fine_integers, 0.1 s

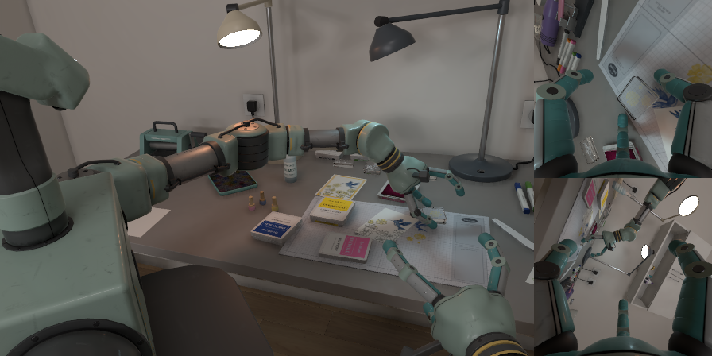R 499 -76 920, 34 94 -1, 2 1 100, 137, tips 0 -77 146, 66 38 147, -66 39 146. L 788 221 793, 58 -39 -71, -78 -52 -35, 95, tips 0 57 147, 48 -27 147, -47 -28 147. Camera 128 -442 1309, 30 85 -43, 92 -37 -8
49940,-7566,92022,3824,20512,20292,13668,0,-7671,14642,6588,3815,14669,-6573,3853,14626,78779,22135,79306,24415,-15326,11827,9495,0,5656,14707,4755,-2726,14703,-4750,-2786,14702

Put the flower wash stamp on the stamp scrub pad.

49942,-7551,92024,3821,20515,20288,13669,0,-7724,14686,6571,3850,14665,-6586,3849,14618,78842,22143,78433,24413,-15332,11837,9553,0,5661,14713,4838,-2759,14700,-4821,-2851,14699
